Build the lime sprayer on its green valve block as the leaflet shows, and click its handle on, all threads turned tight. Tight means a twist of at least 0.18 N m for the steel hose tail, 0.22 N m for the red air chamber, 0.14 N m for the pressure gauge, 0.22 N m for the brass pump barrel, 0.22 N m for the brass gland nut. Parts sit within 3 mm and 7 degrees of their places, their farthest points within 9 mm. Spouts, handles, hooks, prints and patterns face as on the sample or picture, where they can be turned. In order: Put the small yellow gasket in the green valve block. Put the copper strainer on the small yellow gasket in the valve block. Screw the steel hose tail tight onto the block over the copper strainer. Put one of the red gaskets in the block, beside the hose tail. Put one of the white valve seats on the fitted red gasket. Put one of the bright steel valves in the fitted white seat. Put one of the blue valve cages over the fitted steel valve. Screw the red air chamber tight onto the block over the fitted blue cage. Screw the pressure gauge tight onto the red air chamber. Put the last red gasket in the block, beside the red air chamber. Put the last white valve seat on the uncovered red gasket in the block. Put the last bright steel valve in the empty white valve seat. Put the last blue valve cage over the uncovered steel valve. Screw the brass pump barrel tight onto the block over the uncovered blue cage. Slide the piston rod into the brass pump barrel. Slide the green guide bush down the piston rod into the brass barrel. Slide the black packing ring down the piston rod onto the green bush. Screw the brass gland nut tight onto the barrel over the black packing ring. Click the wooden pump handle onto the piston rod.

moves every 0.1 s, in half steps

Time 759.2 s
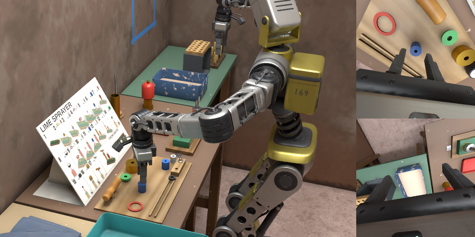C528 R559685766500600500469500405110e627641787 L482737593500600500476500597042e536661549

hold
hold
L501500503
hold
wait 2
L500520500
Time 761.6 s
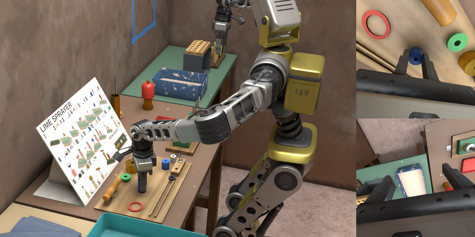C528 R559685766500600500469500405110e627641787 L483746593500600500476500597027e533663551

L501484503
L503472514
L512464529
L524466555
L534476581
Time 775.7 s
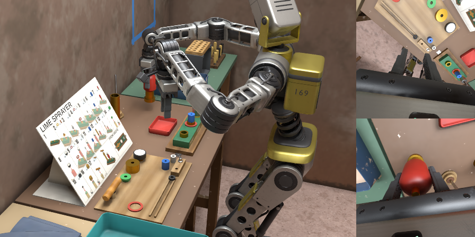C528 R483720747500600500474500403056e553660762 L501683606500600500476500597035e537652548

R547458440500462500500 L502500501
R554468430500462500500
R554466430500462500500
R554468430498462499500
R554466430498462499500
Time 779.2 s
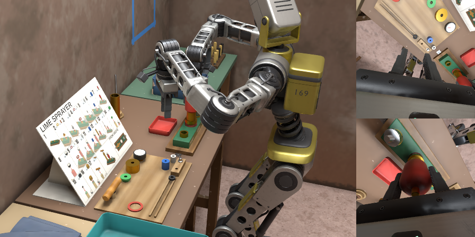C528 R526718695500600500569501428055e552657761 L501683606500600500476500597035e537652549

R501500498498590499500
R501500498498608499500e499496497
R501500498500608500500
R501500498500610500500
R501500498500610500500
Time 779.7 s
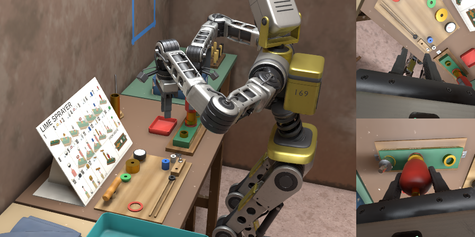C528 R526719695500600500479500402055e552656761 L501683606500600500476500597035e537652549

R501500498500610500500
R501500498500610500500
R501500498500610500500
R501500498500610500500e500496500
R501500498500608500500
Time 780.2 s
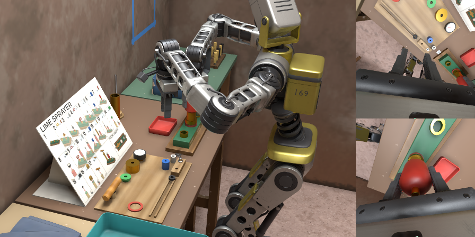C528 R526719695500600500406500465055e552656761 L501683606500600500476500597035e537652549

R501500498500608500500
R501500498500610500500
R501500498500610500500
R501500498500610500500
R501500498500610500500e500494500
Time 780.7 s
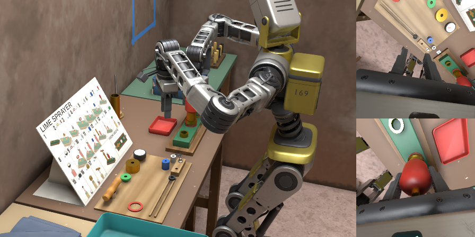C528 R526719695500600500414500551055e552656762 L501683606500600500476500597035e537652549

R501500498500610500500
R501500498500608500500
R501500498500608500500
R501500498500610500500
R501500498501610498500
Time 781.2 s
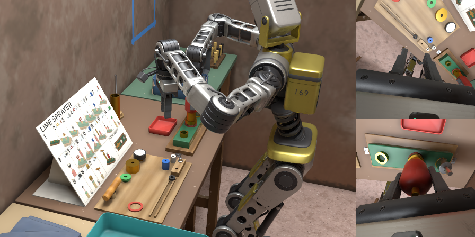C528 R526719695500600500507500600055e552656762 L501683606500600500476500597035e537652548

R501500498501610498500e498496496
R501500498501610498500
R501500498501610498500
R501500498501608498500
R501500498501608498500
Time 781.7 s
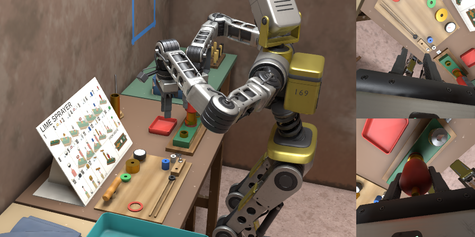C528 R526719695500600500582500557055e552655761 L501683606500600500476500597035e537652548

R501500498501610498500e498496496
R501500498501604498500
R501500498501566498500
hold
hold
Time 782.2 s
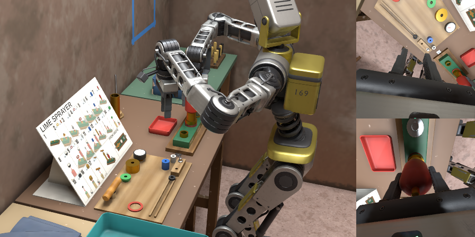C528 R526719695500600500600500491055e552655761 L501683606500600500476500597035e537652549

hold
R501502498501500498510
R501502498501500498508
hold
hold
R502500501500476500500
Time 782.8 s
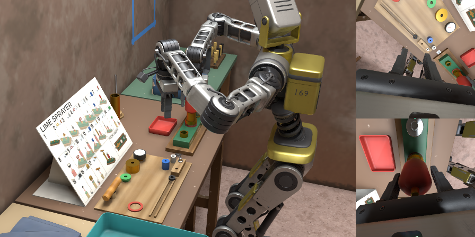C528 R526719694500600501600500491063e552655761 L501683606500600500476500597035e537652548

R500500500500436500500
R500500500500406500500
R499500502498396499500e502494501
R500500500498396499500
R500500500500396500500
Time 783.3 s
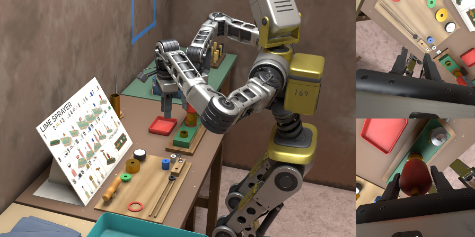C528 R526719694500600500577500563063e552655761 L501683606500600500476500597035e537652549

R500500500500394500500
R500500500500394500500
R500500500500396500500
R500500500500396500500
R500500500500394500500
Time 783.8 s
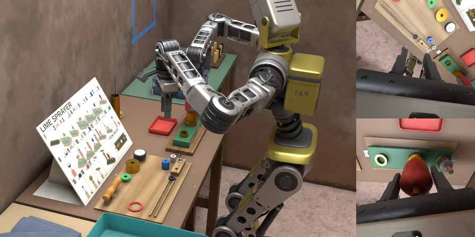C528 R526719694500600501492499600063e552656761 L501683606500600500476500597035e537652549

R500500500500394500500
R500500500498396499500e502496504
R500500500498396499500 Le504492498
R500500500500396500500
R500500500500394500500
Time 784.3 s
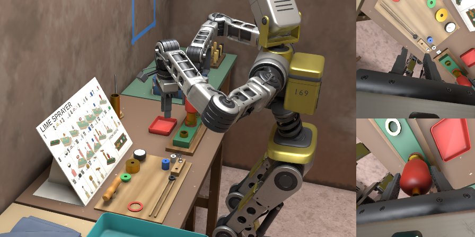C528 R526719694500600500414500551063e552655761 L501683606500600500476500597035e538651548

R500502500500394500500
R500500500500396500500
R500500500500396500500
R500500500498394499500
R500500500498394499500
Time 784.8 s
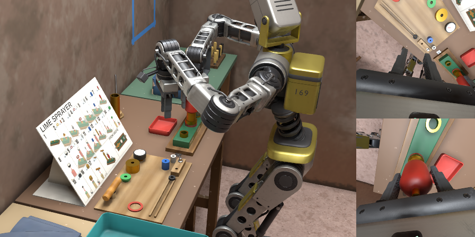C528 R526719694500600500409500459063e552656761 L501683606500600500476500597035e538651548

R500500500500396500500
R500500500500396500500
R500500500500394500500e500496500
R500500500500418500500
R500498500500458500500
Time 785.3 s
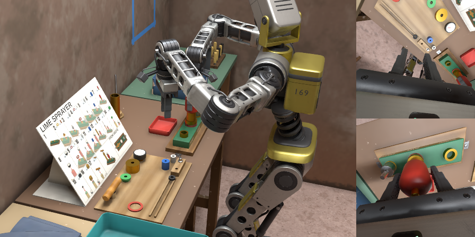C528 R526719694500600500470500404063e552656761 L501683606500600500476500597035e538651548

hold
R500500500
R500500500500502500481
hold
hold
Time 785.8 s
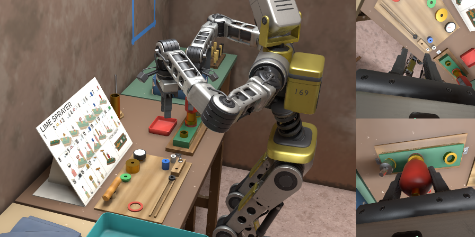C528 R527719695500600500480500402055e552656761 L501683606500600500476500597035e538651548

hold
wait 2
R498500499500546500500
R498500499500592500500
R498500499500614500500
R500500500500616500500e499496497
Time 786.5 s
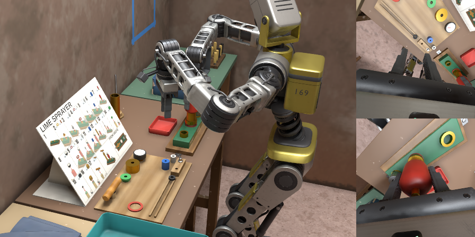C528 R526719694500600500426500433055e552657761 L501683606500600500476500597035e538651548

R500500500500614500500
R500500500500614500500
R500500500500614500500
R500500500500614500500
R500500500502616501500
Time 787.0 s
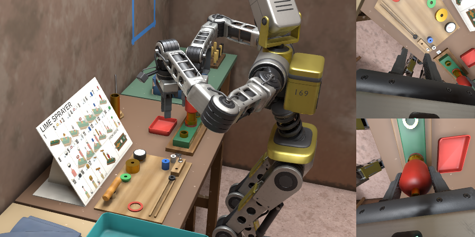C528 R526719694500600500405500530055e552657761 L501683606500600500476500597035e537651548

R502500501502616501500e500494500
R502500501502614501500
R503500499500614500500
R503500499501614498500
R503500499501614498500
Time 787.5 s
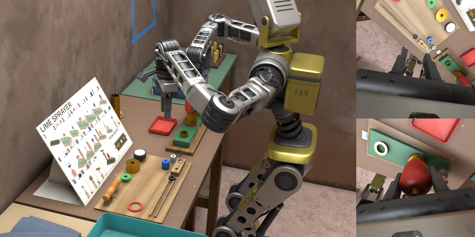C528 R526719694500600500478500598055e552656761 L501683606500600500476500597035e537651548

R503500499501614498500e500492500
R503500499501614498500
R504500498501614498500
R504500498501616498500
R504500498501614498500
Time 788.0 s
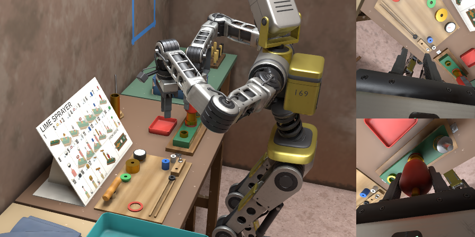C528 R526719695499600500574500567055e552655761 L501683606500600500476500597035e537651548

R504500498501614498500
R502500497501614498500
R502500497501606498500
R502500497500568500500
R502500497498526499500
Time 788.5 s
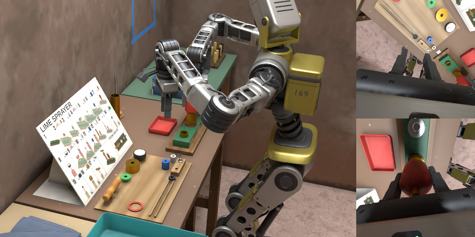C528 R526720695499600500600501492055e552656761 L501683606500600500476500597035e537651548

hold
hold
R502500497498500499510
R502500497498500499508
hold
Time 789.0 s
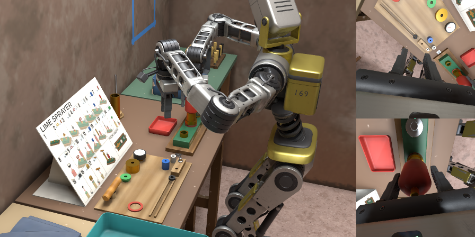C528 R527719694500600500600500491064e552656761 L501683606500600500476500597035e537651548

hold
R498500499500474500500e498494496
R500500500500430500500
R500500500500398500500
R499502502500386500500
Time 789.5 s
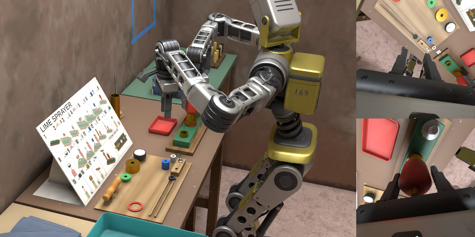C528 R527720694500600500594500534063e552655761 L501683606500600500476500597035e538651548

R499500502500386500500
R500500500500386500500
R500500500500386500500
R500500500500384500500e500494500
R500500500500384500500
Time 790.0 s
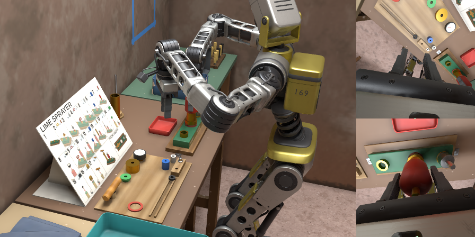C528 R526720694500600500508500600063e552656761 L501683606500600500476500597035e538651548

R500500500500386500500
R500500500500386500500
R500500500500386500500
R501500498500386500500
R500500500498384499500
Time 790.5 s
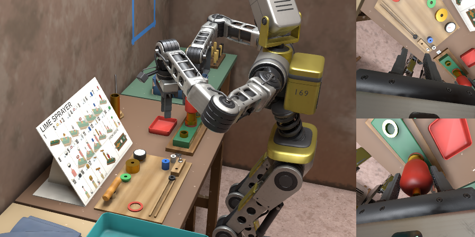C528 R526720694500600501424500565063e552656761 L501683606500600500476500597035e538651548

R500500500498384499500e502496504
R500500500500386500500
R500500500500386500500
R500500500500386500500
R500500500498386499500
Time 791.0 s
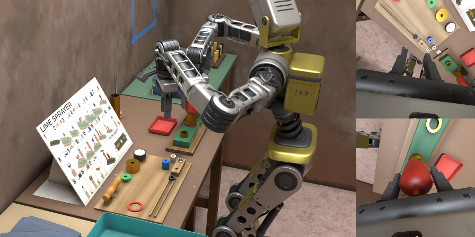C528 R526720694500600500410500457063e552656761 L501683606500600500476500597035e538651548

R500500500500386500500
R500500500500386500500
R500500500500384500500e500496500
R500500500500410500500
R500498500500454500500
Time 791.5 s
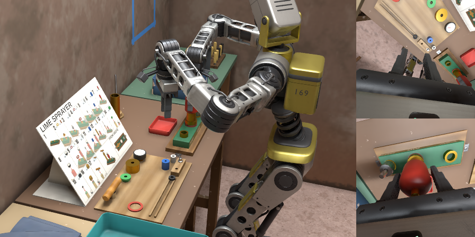C528 R526720694500600500479500402063e552656761 L501683606500600500476500597035e538651548

R500500500
hold
R500500500500502500481
hold
hold
hold
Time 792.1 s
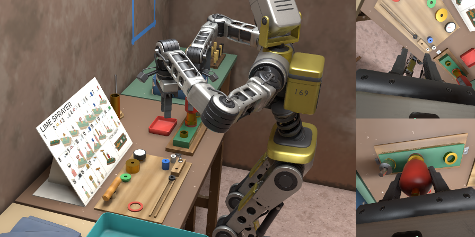C528 R526720695500600500480500402056e552656761 L501683606500600500476500597035e538651548

R501500498500524500500
R501500498500570500500
R501500498500602500500
R500500500500614500500
R500500500500614500500e500496500
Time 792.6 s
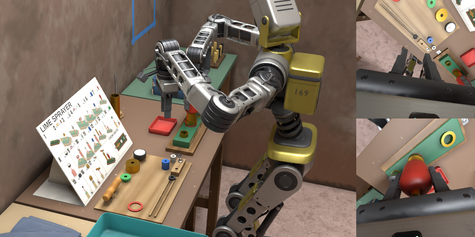C528 R526720694500600500434500425056e552657761 L501683606500600500476500597035e538651548

R500500500500614500500
R500500500500614500500
R500500500500616500500
R500500500500616500500
R500500500500614500500e499494497
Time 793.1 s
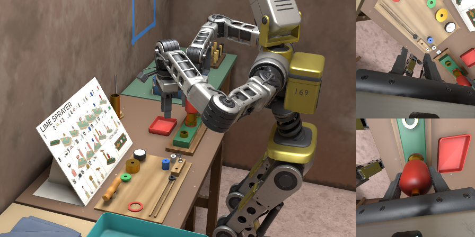C528 R526720694500600500405500530056e552657761 L501683606500600500476500597035e538651548

R503500499500614500500
R503500499500614500500
R503500499502614501500
R503500499502614501500
R503500499500616500500
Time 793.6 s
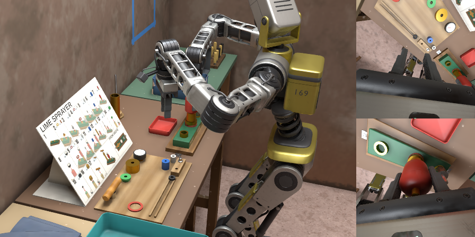C528 R526720694500600500478500598056e552656761 L501683606500600500476500597035e537651548

R503500499501616498500e500494500
R503500499501614498500
R504500498501614498500
R504500498501614498500
R504500498501614498500
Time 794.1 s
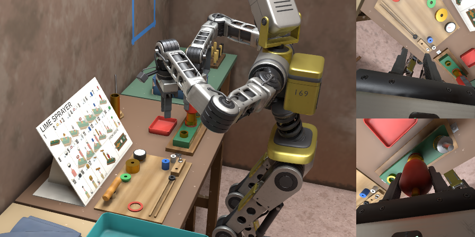C528 R526720695500600500566500575056e552656761 L501683606500600500476500597035e537651548

R502500497501614498500
R502500497501614498500
R502500497501590498500
R502500497501546498500
hold
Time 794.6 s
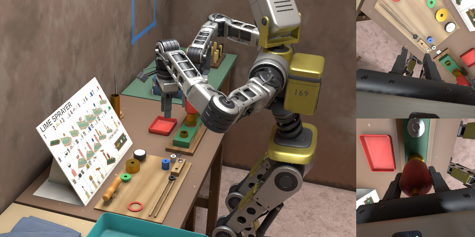C528 R526720695499600500600501492056e552656761 L501683606500600500476500597035e537651548

hold
R502500497501498498510
R502500497501498498507
hold
hold
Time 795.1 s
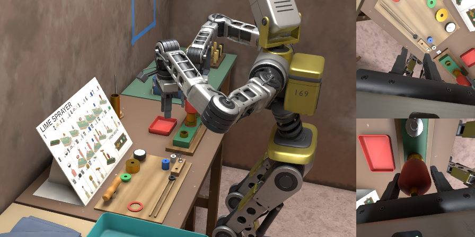C528 R527720694500600500600500492063e552656761 L501683606500600500476500597035e537651548

R499500502500492500500
R500500500500458500500
R500500500500420500500e500496500
R500500500500398500500
R500500500500394500500
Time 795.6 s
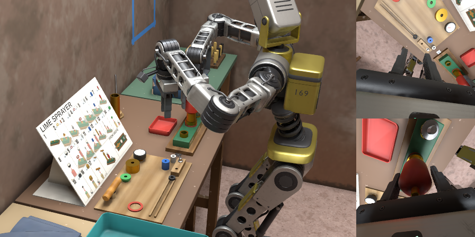C528 R526720694500600501595500530063e552656761 L501683606500600500476500597035e537651548

R500500500498396499500
R500500500498396499500
R500500500500394500500
R500500500500394500500e500492500
R500500500500396500500
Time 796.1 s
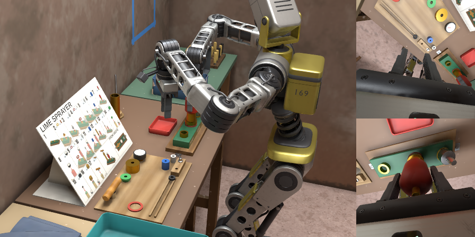C528 R527720694500600500530500596063e552656761 L501683606500600500476500597035e537651548

R499500502500396500500
R500500500500394500500
R500500500500394500500
R500500500500394500500
R500500500498396499500
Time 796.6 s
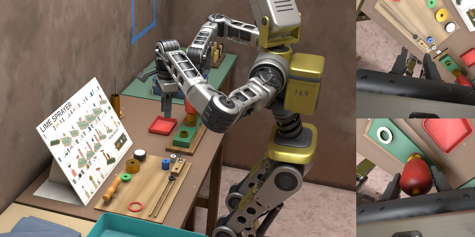C528 R526720694500600501431500573063e552656761 L501683606500600500476500597035e537651548

R500500500498396499500
R500500500500396500500
R500500500499394502500e499494497
R500500500500394500500
R500500500500396500500
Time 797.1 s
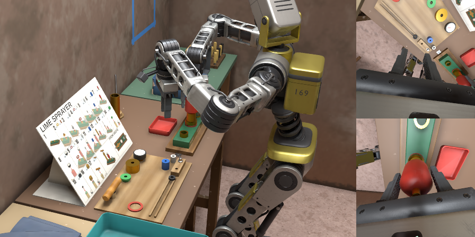C528 R526720694500600500400500495063e552656761 L501683606500600500476500597035e538651548

R500500500500396500500
R500500500500394500500
R500500500500394500500
R500500500500394500500
R500500500500402500500
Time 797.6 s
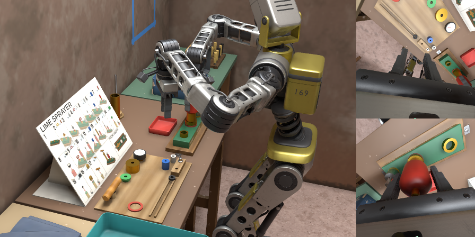C528 R526720694500600500455500411063e552657761 L501683606500600500476500597035e538651548

R500500500500438500500
hold
R500500500500496500500
R500500500500500500481
hold
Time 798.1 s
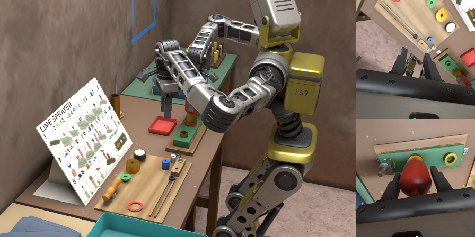C528 R527720695500600500481500402055e552657761 L501683606500600500476500597035e538651548

hold
hold
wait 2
R498500499500546500500
R498500499500594500500e500494500
R498500499500614500500
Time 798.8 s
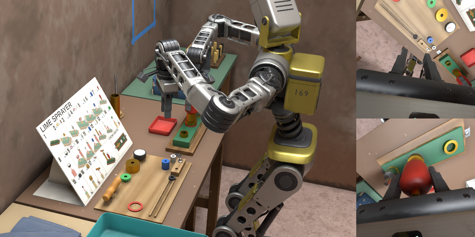C528 R526720694500600500442500419055e552657761 L501683606500600500476500597035e537651548

R500500500500614500500
R500500500500614500500
R500500500500614500500
R500500500500614500500
R500500500500616500500e500494500
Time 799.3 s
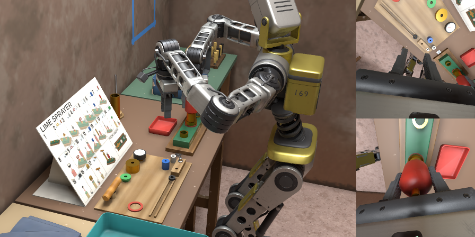C528 R526720694500600500400500509055e552657761 L501683606500600500476500597035e537651548

R502500501500616500500
R502500501500614500500
R502500501500614500500 L500500500
R503500499500614500500
R503500499500614500500
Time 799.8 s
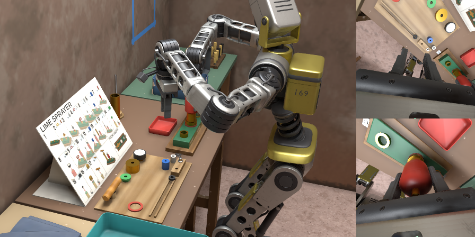C528 R526720694500600500458500591055e552657761 L501683606500600500476500597035e537651548

R503500499500614500500e500494500
R503500499500616500500
R503500499500616500500
R504500498500614500500
R504500498500614500500
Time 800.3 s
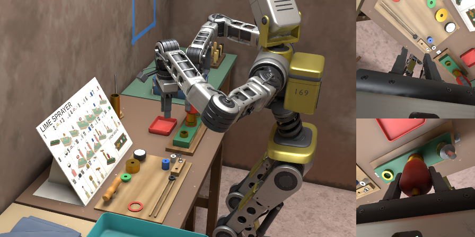C528 R526720695500600500558500582055e552656761 L501683606500600500476500597035e538651548

R504500498500614500500
R502500497500614500500e497494493
R502500497500614500500
R501500498500610500500
R502500501500576500500
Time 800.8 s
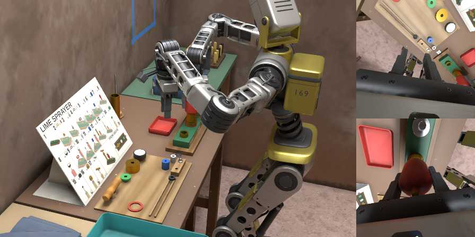C528 R526720694500600500600500506055e552656761 L501683606500600500476500597035e537651548

hold
hold
hold
R502498501500508500510 L493516512500488500527
R501494503500508500508 L485534524500476500500
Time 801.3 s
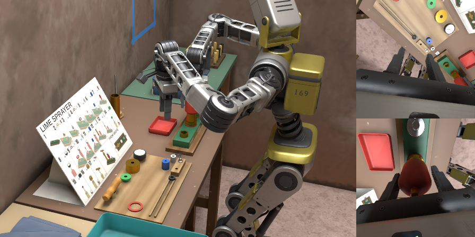C528 R527720694500600500600500494065e552656761 L500685608500600500471500596060e537651549

R499474502 L481548530500466500500
R500450500 L477552533500462500500
R500420500 L476554534500462500500
R501406503 L477554537500462500500
R505418515 L478554536502462501500
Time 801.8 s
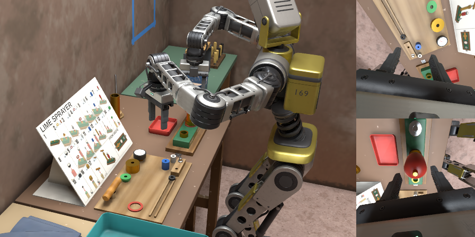C528 R526705695500600500600500492064e553648762 L495698616501600500443501582062e530652554

R511442531 L476552534501462503500
R522462559 L476552534500462500500e470498529
R529474585 L477552537500462500500e468500532
R535478598 L477552537500462500500
R536478601 L477554537500462500500
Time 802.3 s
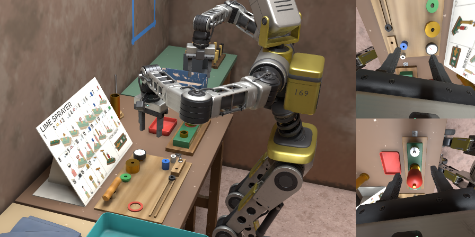C528 R534694714500600500600500492064e567645775 L488713627501600500416501555062e522653562

R536478601 L476554534502462501500
R536478601 L478552536501462503500
R538476602 L478552536499462502500
R538476602 L477552537500462500500
R536478601 L477554537500462500500
